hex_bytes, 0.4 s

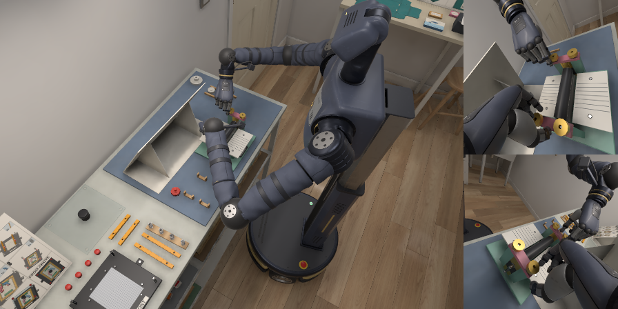R 20 1046 979, 0 100 0, -7 0 -100, 18, tips 16 24 124, 15 71 125, 6 43 74, -10 40 66, -22 39 60. L -37 1047 812, 0 100 0, 19 0 -98, 18, tips 15 -24 125, 15 -72 126, 7 -43 74, -10 -40 66, -21 -39 59. Base. Camera 1194, 3 82 57, 100 -4 0

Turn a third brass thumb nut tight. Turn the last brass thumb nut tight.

9A780C804800800800D098008008007FC7FD80A80080080080080080080080080065B7F67FD800800800D1480080080080680D7FD800800800800800800800800800800800800
